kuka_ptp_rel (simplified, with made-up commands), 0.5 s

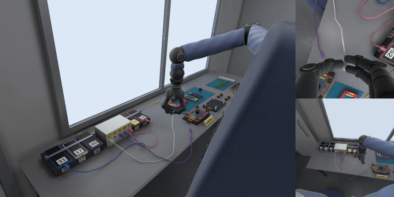R joints 104 66 -117 125 -78 -8 125, 578 -428 123, 4 -7 -100, 92 40 0, 1, tips 0 -14 159, 15 8 159, -15 13 161. Torso joints 745. Base. Camera 39 439 707, 59 -68 -44, -74 -67 4

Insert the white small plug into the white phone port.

PTP_REL {A1 0.36, A2 -13.70, A3 -2.27, A4 4.00, A5 3.42, A6 -0.95, A7 2.34}
GRIP(0.0)
SET_torso({t1 3.4})
